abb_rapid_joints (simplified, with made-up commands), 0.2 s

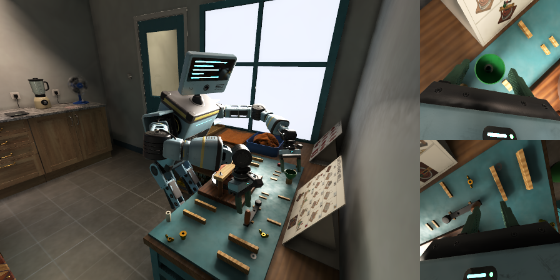R joints 130 52 -105 85 -89 79 47, 598 -368 153, 15 -4 -99, -24 -97 0, 43. L joints 123 27 -112 68 -68 47 -21, 683 141 97, 28 -38 -88, -81 -59 0, 86. Torso joints 393. Base. Camera 800 -944 651, -49 79 -35, 85 53 1
T_ROB_R: MoveAbsJ [129.7,52.1,-105.1,85.2,-89.0,78.7,46.6], v10, fine, tool0;
T_ROB_R: g_MoveTo 43.4;
T_ROB_L: MoveAbsJ [123.1,27.4,-111.8,68.2,-68.2,47.2,-20.8], v10, fine, tool0;
T_ROB_L: g_MoveTo 85.5;
Set_torso [392.6];
Set_base [0.0,0.0,0.0];

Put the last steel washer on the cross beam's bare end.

T_ROB_R: MoveAbsJ [128.4,50.5,-105.3,80.9,-90.3,77.9,53.0], v150, fine, tool0;
Set_base [0.0,-0.2,0.0];
